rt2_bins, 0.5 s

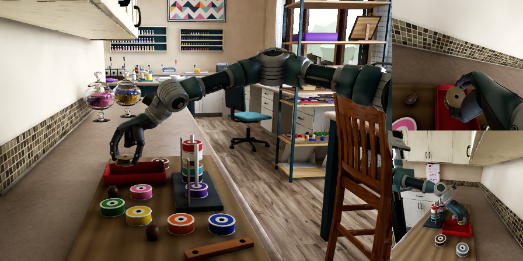R 761 -104 82, 13 24 -96, 98 -17 9, 40, tips 14 18 124, 24 76 126, 6 70 125, -10 43 56, -22 41 51. Base. Camera 373 745 366, 21 -95 -22, -98 -21 0

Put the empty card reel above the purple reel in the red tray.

0 127 134 98 124 131 128 188 128 128 128 128 128 128 128 128 128 128 128 128 128 128 128 128 128 128
